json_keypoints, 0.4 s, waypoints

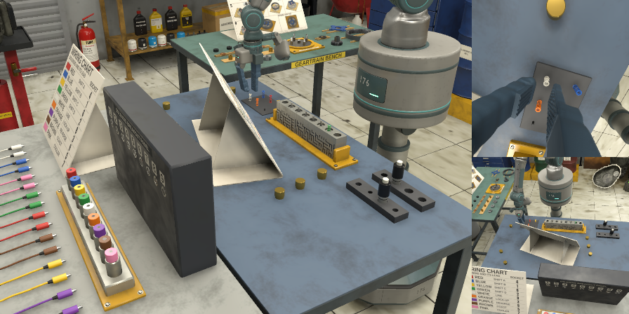R 512 -217 57, -1 0 -100, -100 -1 1, 22. Base. Camera 1344 1219 726, -40 -77 -50, -88 48 -2
{"arm": {"points": [513.3, -217.2, 177.1, 533.3, -216.7, 56.9, 491.1, -216.9, 57.3]}, "base": [0.0, 0.0, 0.000]}

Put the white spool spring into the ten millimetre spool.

{"arm": {"points": [517.0, -215.6, 143.4, 536.6, -215.2, 23.2, 494.9, -215.5, 23.7]}, "base": [0.0, 0.2, 0.000]}
